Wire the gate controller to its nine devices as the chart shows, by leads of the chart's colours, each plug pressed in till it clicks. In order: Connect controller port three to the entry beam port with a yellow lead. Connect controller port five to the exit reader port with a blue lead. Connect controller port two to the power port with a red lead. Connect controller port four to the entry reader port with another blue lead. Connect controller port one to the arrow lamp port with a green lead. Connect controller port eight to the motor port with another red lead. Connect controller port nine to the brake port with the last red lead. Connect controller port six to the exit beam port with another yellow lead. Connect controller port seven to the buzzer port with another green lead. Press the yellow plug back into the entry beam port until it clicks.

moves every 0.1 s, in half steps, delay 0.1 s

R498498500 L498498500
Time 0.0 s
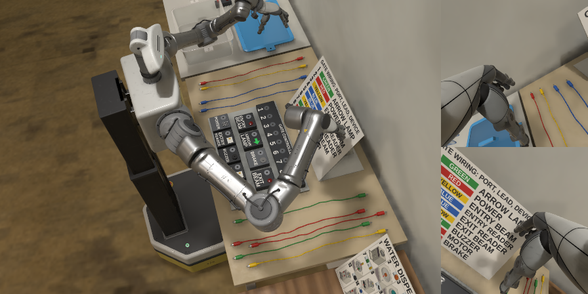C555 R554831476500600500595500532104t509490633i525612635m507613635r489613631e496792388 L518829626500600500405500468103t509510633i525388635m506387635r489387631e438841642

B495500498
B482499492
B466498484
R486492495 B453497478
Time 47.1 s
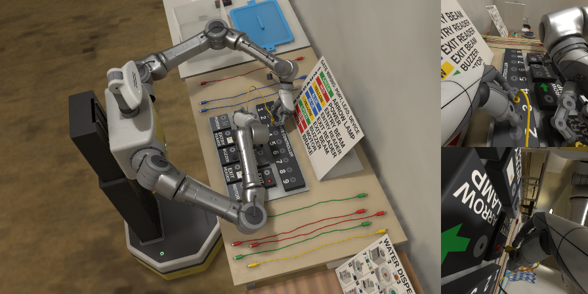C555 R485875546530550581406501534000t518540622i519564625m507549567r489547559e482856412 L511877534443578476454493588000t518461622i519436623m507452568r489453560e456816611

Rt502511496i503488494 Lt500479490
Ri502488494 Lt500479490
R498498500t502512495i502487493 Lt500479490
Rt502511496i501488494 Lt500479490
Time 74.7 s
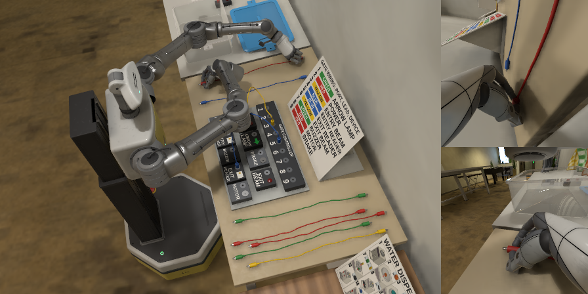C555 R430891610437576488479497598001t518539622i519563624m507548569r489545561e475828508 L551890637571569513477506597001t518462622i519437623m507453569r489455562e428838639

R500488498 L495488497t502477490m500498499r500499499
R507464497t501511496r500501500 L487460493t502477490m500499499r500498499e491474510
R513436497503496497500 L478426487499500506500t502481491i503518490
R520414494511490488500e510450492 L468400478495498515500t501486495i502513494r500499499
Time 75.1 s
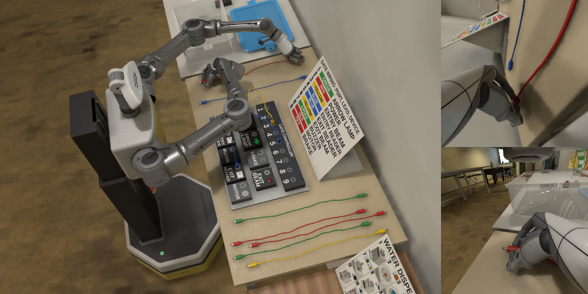C555 R432886610437576488479497598001t518539622i519563624m507549568r489546560e475826507 L550886637571569513477506597001t518462622i519437623m507451568r489454560e426836641

R525408491519484482500e511446488 L463392473492498525500t502484493i502515492e496462509
R528404492523482479500e509448486 L461390473491498529500t502482493i501517491e499426504
R528404492523482479500t502513495i502488494e510456482 L461396473491496529500t502479491i503519489e504410499
R529404490523482479500t502513495e508456481 L461388473489496528500t503477489i503522487
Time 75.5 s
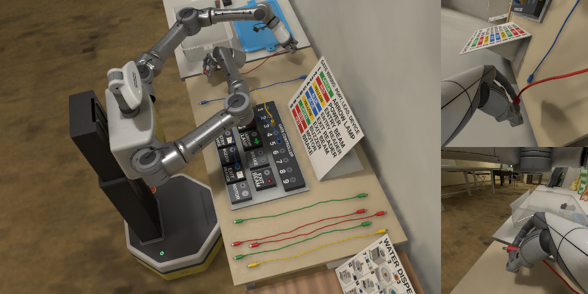C555 R439865609450587494466487593001t518539622i519563624m507549567r489546560e479812503 L541862631556582510473507596001t518461622i524438624m507452567r489453560e422817645

R527406490523482479500t502511496i502489495e506458483 L458392468489498530500t503478490
R528406492523482479500t502512496e504462484 L459392472489498530500t503477490
R527406490523482479500t501511496i501490495e504466484 L460396466489498530500t503477489i504521487
R528406486523480481500e504470484 L461400454489498530500t503477489
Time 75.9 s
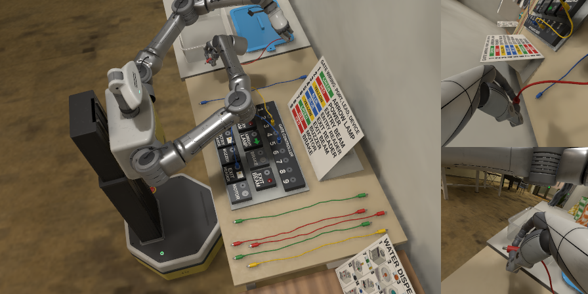C555 R445846608465594504451478585001t518539622i519563624m507549567r489546560e480802498 L532841625538592504470509595001t518462622i519438623m507452567r489453560e422804643

R528410476523480481500e507470477 L461412438491498531500t503477489
R528416459523482479500t502513495i502488494 L461430419491498531500t503477489
R524430440523482479500t502515494i503486493 L464452404491498531500t503477489
R516448422523482479500t502513495i502488494 L471472395489498530500t503477489
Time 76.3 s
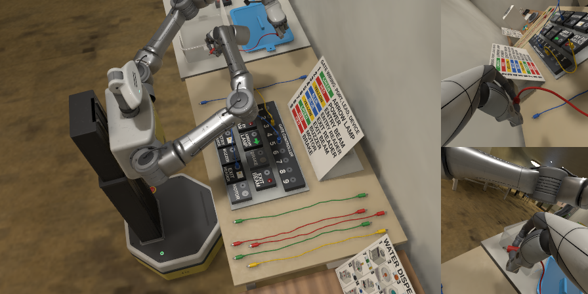C555 R451831602477596515438474574001t518539622i519563623m507549567r489546560e482796493 L525828613521598499467508594001t518462622i520437623m507452567r489453560e423796640

R511468408521482478500t502515494i503486493e535494409 L474486389489498528500t503477489
R506482401521482478500t502518493i503483491e533498401 L474494389489498528500t503477489
R503492398521482480500t503520491i504481489e529508398 L474494388489498528500t503477489e535488471
R501496396521480480500t503522490i504479488e525518397 L474494389489496528500t503477489e538486470
